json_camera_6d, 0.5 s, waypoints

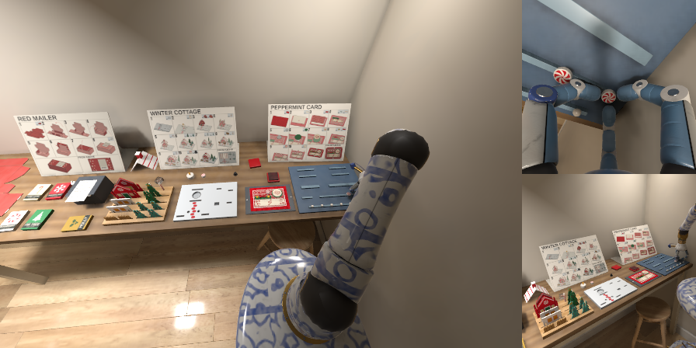R 471 92 853, 6 64 76, 99 -10 0, 24, tips 0 -20 133, 17 10 132, -17 10 133. Base. Head -5 49. Camera 727, 0 -65 -76
{"arm": {"position": [0.471, 0.092, 0.853], "rotation": [-0.081, -0.757, 0.648, 0.995, -0.102, 0.004], "gripper": 0.024, "thumb": [0.000, -0.020, 0.133], "index": [0.017, 0.010, 0.132], "middle": [-0.017, 0.010, 0.133]}, "base": [0.000, 0.000, 0.000], "head": [-0.086, 0.858]}

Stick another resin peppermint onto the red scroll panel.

{"arm": {"position": [0.471, 0.095, 0.857], "rotation": [-0.080, -0.758, 0.648, 0.995, -0.102, 0.003], "gripper": 0.000, "thumb": [0.000, -0.015, 0.131], "index": [0.010, 0.006, 0.131], "middle": [-0.010, 0.006, 0.131]}, "base": [0.000, 0.000, 0.000], "head": [-0.086, 0.858]}
